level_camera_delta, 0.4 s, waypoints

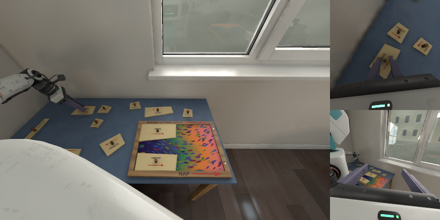R 435 63 -89, -47 13 87, 88 8 46, 128. L -513 503 508, 29 93 22, 61 0 -79, 32. Base. Head 26 46. Camera 533, 0 72 70, 100 0 0

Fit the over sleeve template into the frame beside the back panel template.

R500500500 L500502500501500500468 B500500500 E499499
